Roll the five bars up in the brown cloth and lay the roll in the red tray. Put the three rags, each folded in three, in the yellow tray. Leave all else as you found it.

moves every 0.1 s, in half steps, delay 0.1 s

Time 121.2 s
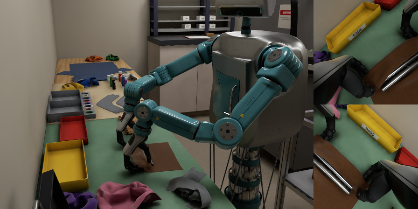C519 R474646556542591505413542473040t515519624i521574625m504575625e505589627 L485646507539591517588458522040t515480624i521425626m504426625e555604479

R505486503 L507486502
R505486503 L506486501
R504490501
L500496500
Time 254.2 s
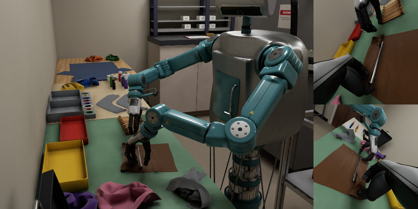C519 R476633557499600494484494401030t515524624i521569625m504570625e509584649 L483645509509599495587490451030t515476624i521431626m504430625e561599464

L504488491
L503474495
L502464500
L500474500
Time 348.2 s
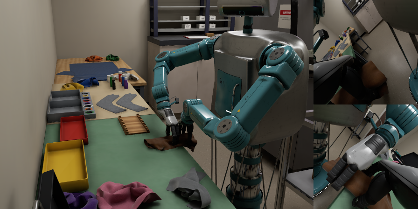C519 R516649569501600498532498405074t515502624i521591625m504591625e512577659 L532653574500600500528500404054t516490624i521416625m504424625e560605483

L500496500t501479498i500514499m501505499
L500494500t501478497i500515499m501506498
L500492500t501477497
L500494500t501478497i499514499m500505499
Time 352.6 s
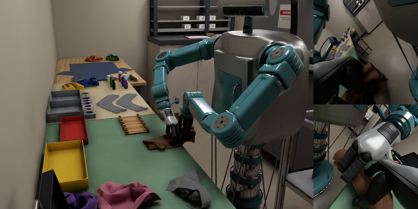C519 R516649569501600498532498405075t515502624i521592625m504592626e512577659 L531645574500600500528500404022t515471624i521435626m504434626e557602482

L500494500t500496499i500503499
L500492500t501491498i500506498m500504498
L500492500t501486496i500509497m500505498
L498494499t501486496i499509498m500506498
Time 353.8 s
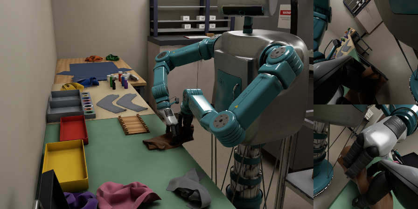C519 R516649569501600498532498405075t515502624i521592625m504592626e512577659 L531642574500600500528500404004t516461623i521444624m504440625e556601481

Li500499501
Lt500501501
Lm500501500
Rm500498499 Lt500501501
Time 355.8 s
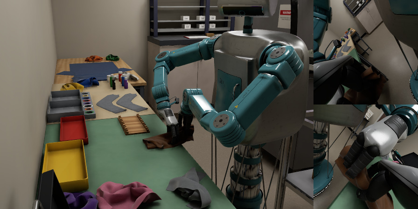C519 R516649569501600498532498405042t516524623i521580625m504582625e512577659 L531641574500600500528500404008t516464625i521443625m504440626e556601481

Rm500496501 L500500500
Rt499497501i500497500m500497501
Rt499494500i500499500m500498500
Rt499493500i500501500m500499500
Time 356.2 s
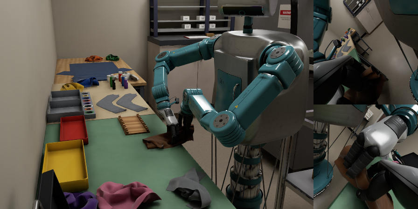C519 R516649569501600498532498405044t516521624i521579626m504580626e512577659 L531641574500600500528500404008t516464625i521443625m504440626e556601481

Rt499494500
Rt500495500
Rt500500501i500497500m500496500
Rt500506500m500498500
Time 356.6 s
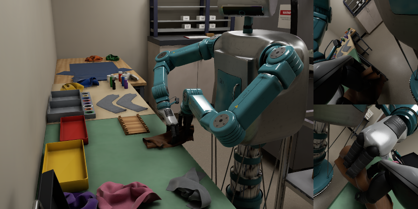C519 R516649569501600498532498405052t515514624i521580626m504581626e512577659 L531642574500600500528500404007t516464625i521443625m504440626e556601481

Rt501513499i500493499m500496499
Rt501518497i500489499m500494499
Rt501515497i500489498m500493498
Rt500512498i500489499m500493499
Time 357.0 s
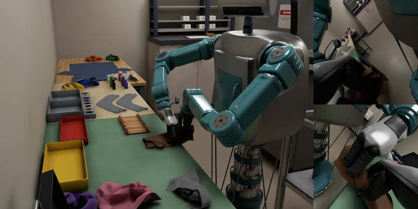C519 R516649569501600498532498405039t516524624i521577625m504579625e512577659 L531642574500600500528500404007t516464625i521443625m504440626e556601481

Rm500493499
hold
Rt501513497i499489498m500493499
Ri499488498m500493499
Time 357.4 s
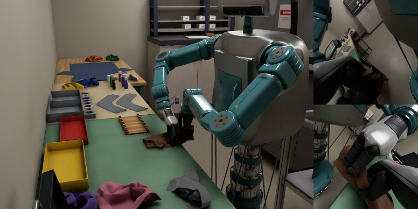C519 R516649569501600498532498405038t516524624i521576626m504577625e512577659 L531641574500600500528500404007t516464625i521443625m504441626e556601481

hold
Rm500493499
Rt500513497
Rt500513497i500489498m500494499
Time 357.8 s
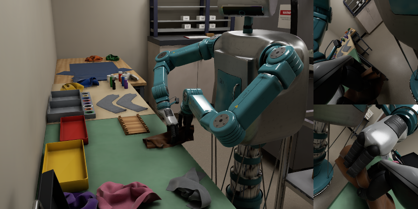C519 R516649569501600498532498405032t516527623i521573625m504574625e512577659 L531641574500600500528500404006t516464625i521443625m504442625e556601481

Rm500495499
Rt500511497i500490498m500495499
hold
hold
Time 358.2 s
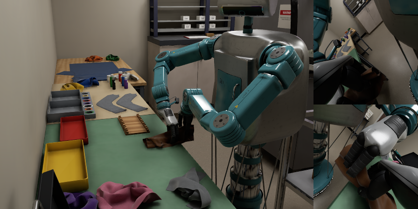C519 R516649569501600498532498405027t516529623i521572625m504572625e512577659 L531641574500600500528500404006t516464625i521443625m504441625e556601481

Ri500490498m500495499
hold
hold
hold
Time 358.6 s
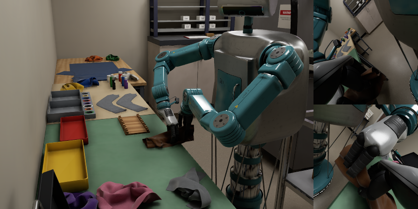C519 R516649569501600498532498405027t516529623i521571625m504572625e512577659 L531641574500600500528500404006t516464625i521443625m504441626e556601481

hold
hold
hold
hold
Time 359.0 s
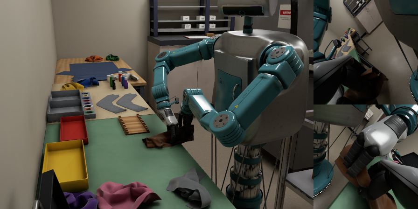C519 R516649569501600498532498405027t516530623i521571625m504572625e512577659 L531641574500600500528500404007t516464625i521443625m504441626e556601481

hold
hold
hold
Rt501511498
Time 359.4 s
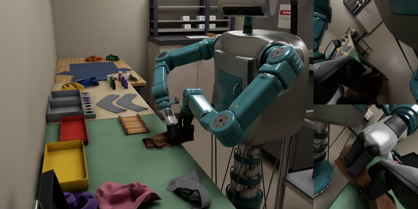C519 R516649569501600498532498405027t516530623i521571625m504572625e512577659 L531641574500600500528500404007t516464625i521443625m504441626e556601481

hold
hold
Ri499489498m500495499
Rt501511497
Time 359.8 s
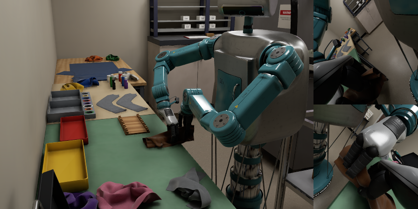C519 R516648569501600498532498405026t516530623i521571625m504571625e512576659 L531641574500600500528500404006t516464625i521443625m504441625e556601481

hold
Rt500510497i500491498
Rt500508498i500493499
Rt500504499i500495499m501498500
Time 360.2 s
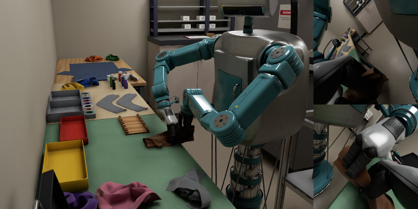C519 R516648569501600497532497405024t516530623i521569625m504570625e512576659 L531641574500600500528500404006t516464625i521443625m504442625e556601481

Rt500502500i500496500
Rt500503499
Rt500505499i500495499
Rt500507498i500493498
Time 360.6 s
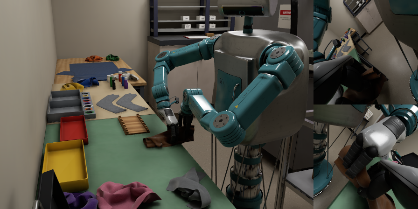C519 R516648569501600498532497405027t516528624i521571626m505570625e512577659 L531642574500600500528500404006t516464625i521443625m504441625e556601481

Rt500508498m500497499
Rt500509498i500492499m500496499
Rt501510498i500491499
Rt501511497i500491498
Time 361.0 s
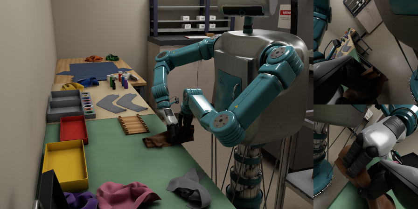C519 R516648569501600498532497405027t515529624i521570625m505570625e512577659 L531641574500600500528500404006t516464625i521443625m504441625e556601481

Rt501512497i500490498m500495499
Rt501513497i499489498
hold
hold
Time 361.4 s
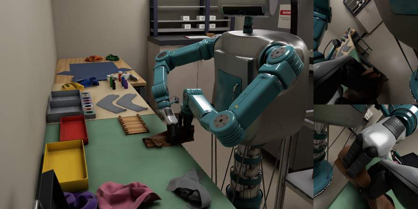C519 R516648569501600497532497405025t515529624i521569625m504569625e512576659 L531641574500600500528500404006t516464625i521443625m504442625e556601481

Rt501510497i500492498
Rt500507499i500494499m500498500
Rt500506499
Rt500505499i500496499
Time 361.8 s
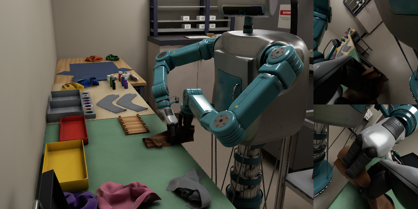C519 R516648569501600497532497405025t515529624i521569625m504569625e512576659 L531641574500600500528500404006t516464625i521443625m504442625e556601481

Rt500506499i500494499
Rt500508498m500497499
Rt501509498i500492499
Rt501510497i500492498m500496499
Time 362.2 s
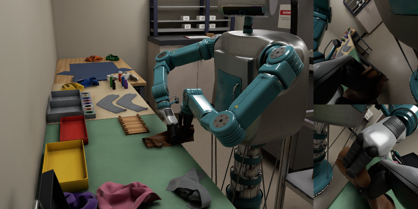C519 R516648569501600498532497405027t515528624i521570625m504570625e512576659 L531641574500600500528500404006t516464625i521443625m504442625e556601481

Rt501511497i500491498
Rt501512497i500490498m500495499
Rt501513497
Rt501514497i499489498
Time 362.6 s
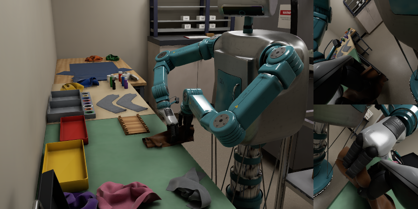C519 R516648569501600497532497405026t515528624i521570625m504569625e512576659 L531641574500600500528500404006t516464625i521443625m504442625e556601481

Rt501515496i499489497m500495498
hold
Rm500495499
Rt501512497i500492499m500497500
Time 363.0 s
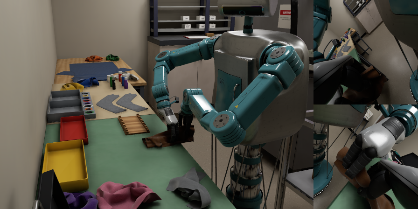C519 R516648569501600497532497405024t515529624i521568625m504568624e512576659 L531641574500600500528500404006t516464625i521443625m504442625e556601481

Rt501509498i500494499m500498500
Rt500505499i500497500m500499500
hold
hold
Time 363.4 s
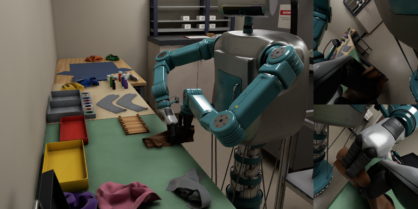C519 R516648569501600497532497405025t516529624i521569625m504569625e512576659 L531641574500600500528500404006t516464625i521443625m504442625e556601481

Rt500507498i500494499
Rt500509498i500493499m500496500
Rt501510497i500492498m500496499
Rt501511497i500491498
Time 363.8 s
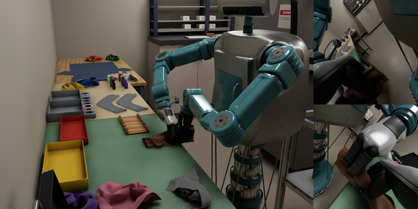C519 R516648569501600498532497405027t515528624i521570626m504570625e512577659 L531641574500600500528500404006t516464625i521443625m504442625e556601481

Rt501512497m500495499
Rt501513497i499490498m500495499
Rt501514497
Rt501515496i499489497
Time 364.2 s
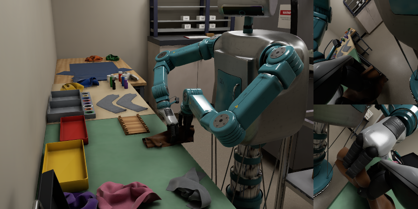C519 R516648569501600497532497405026t516528624i521569625m504569625e512576659 L531641574500600500528500404006t516464625i521443625m504442625e556601481

hold
hold
Rt501513497i500491499
Rt500511497i500493499m500497499
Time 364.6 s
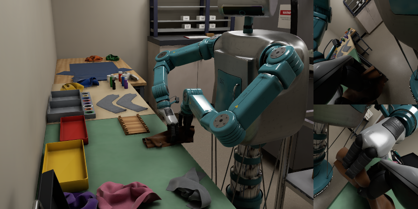C519 R516648569501600497532497405024t516529624i521568624m504568625e512576659 L531641574500600500528500404006t516464625i521443625m504442625e556601481

Rt500507498i500495499m500498499
Rt500506499i500496500m500498500
hold
Ri500494499
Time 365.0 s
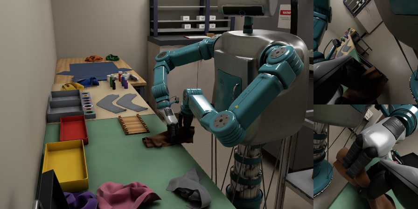C519 R516648569501600498532497405026t516528624i521569626m504569625e512576659 L531641574500600500528500404006t516464625i521443625m504442625e556601481

Rt500509498i500493498m500496499
Rt500510498i500492498
Rt500512497i500492498m500495499
Ri500491498
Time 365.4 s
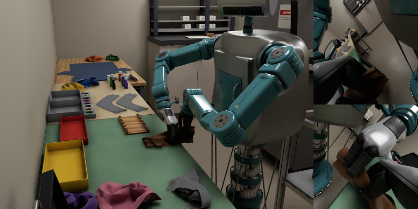C519 R516648569501600498532497405027t516527625i521569625m504569625e512577659 L531641574500600500528500404006t516464625i521443625m504442625e556601481

Rt501514497
Rt501515496i500490498m500495498
Rm500494498
Rt501516495i499489497
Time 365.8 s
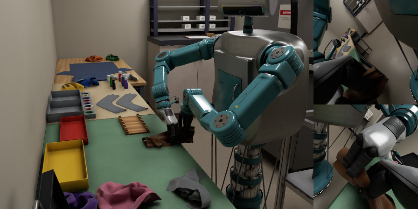C519 R516648569501600498532497405026t516528625i521569625m504569625e512576659 L531641574500600500528500404006t516464625i521443625m504442625e556601481

hold
hold
hold
Rt501515496i500490498
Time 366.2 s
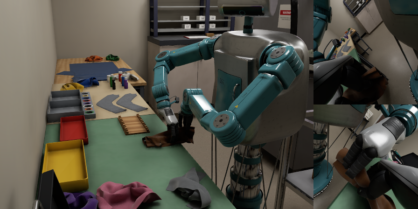C519 R516648569501600498532497405025t516528624i521568625m504568625e512576659 L531641574500600500528500404006t516464625i521443625m504442625e556601481

hold
Rt501516496i500489498
hold
Rt500513497i500491498m501496499
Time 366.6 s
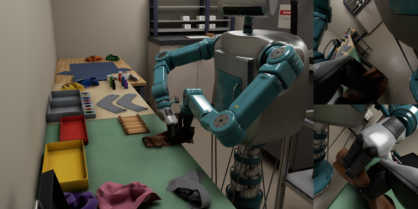C519 R516648569501600497532497405025t516528624i521568625m504568625e512576659 L531641574500600500528500404006t516464625i521443625m504442625e556601481

hold
Rt500511497i500493498
hold
Rt500509498i499494499m500497500
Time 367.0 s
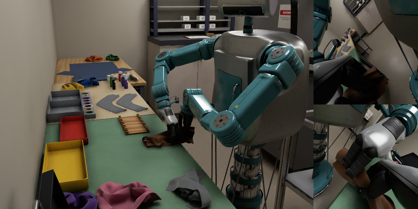C519 R516648569501600498532497405025t516528624i522568625m504568625e512576659 L531641574500600500528500404006t516464625i521443625m504442625e556601481

Rt500508498i499495499
Rt500509498i499494499
Rt500510498i500493499m500496499
Rt500511498i500492499
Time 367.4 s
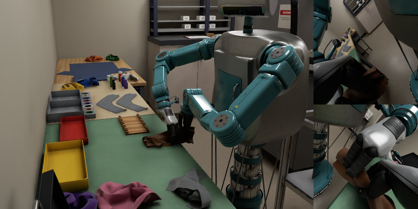C519 R516648569501600498532497405026t516528624i521569625m504569625e512576659 L531641574500600500528500404006t516464625i521443625m504442625e556601481

Rt500512497i500491498
Rt500514497m500495499
Rt501515496i499490498 L498502500
Rt501516495i499489497m500494498 Lt500501500i501499500m500499500
